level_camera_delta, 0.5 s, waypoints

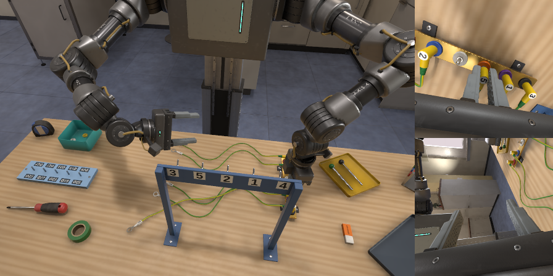R -41 491 541, 92 23 33, -11 93 -34, 70. L 284 684 474, 0 100 0, 4 0 -100, 13. Camera 736, 0 70 71, 100 0 0

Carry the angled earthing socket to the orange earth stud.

R500500500 L500500500500500500515
